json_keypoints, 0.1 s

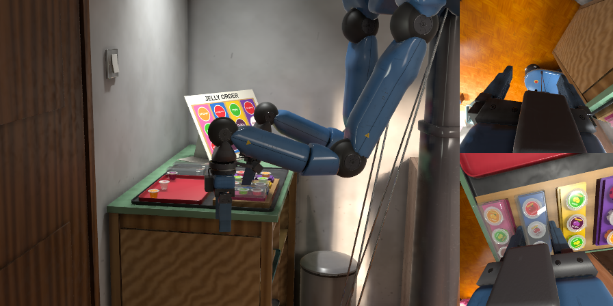R 432 -173 56, 24 -7 -97, -28 -96 0, 51. L 545 224 57, 0 0 -100, 0 -100 0, 94. Base. Camera 680 1712 524, -10 -98 -19, -99 10 1
{"right": {"points": [403.7, -165.0, 172.8, 441.7, -138.9, 56.4, 422.1, -207.5, 56.5]}, "left": {"points": [544.9, 224.5, 177.3, 544.9, 167.5, 57.3, 544.9, 281.5, 57.3]}, "base": [0.0, 0.0, 0.000]}

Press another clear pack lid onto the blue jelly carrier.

{"right": {"points": [404.3, -165.0, 175.6, 440.0, -145.6, 59.1, 424.2, -200.8, 59.2]}, "left": {"points": [545.7, 224.4, 177.5, 545.6, 167.4, 57.5, 545.6, 281.4, 57.6]}, "base": [0.0, 0.2, 0.000]}
